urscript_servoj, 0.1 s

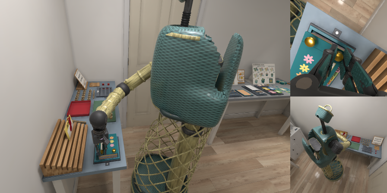R joints 47 -14 89 94 -131 -101 149, 350 405 877, 0 0 -100, 72 70 0, 18. Torso joints 826. Base. Camera -16 912 1596, 23 -84 -50, -95 -30 8
servoj([0.8259, -0.2378, 1.5607, 1.6411, -2.2886, -1.7699, 2.6079])
rq_move(214)
set_torso([0.826])
set_base([0.000, 0.000, 0.0000])

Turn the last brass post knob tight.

servoj([0.8283, -0.2377, 1.5601, 1.6396, -2.2865, -1.7679, 2.5987])
rq_move(191)
set_base([0.000, 0.000, -0.0003])
